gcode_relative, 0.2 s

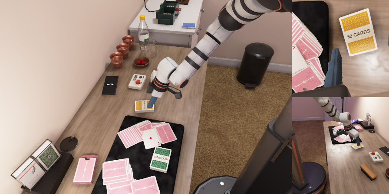R 209 -477 63, 33 -17 -93, -46 -89 0, 82. Camera 489 78 731, -30 -64 -70, -87 48 -6

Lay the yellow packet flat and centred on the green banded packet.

G91 G1 X1.1 Y-2.6 Z-3.5
